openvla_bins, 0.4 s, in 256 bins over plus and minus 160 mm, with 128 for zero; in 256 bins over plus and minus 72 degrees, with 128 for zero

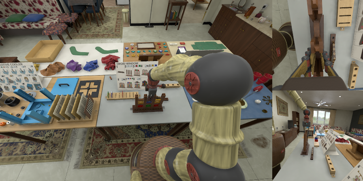R 111 65 847, 0 58 82, -5 -81 58, 15. Base. Camera 915, 0 -58 -81

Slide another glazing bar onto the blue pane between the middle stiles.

128 128 128 127 128 128 54 128 128 128
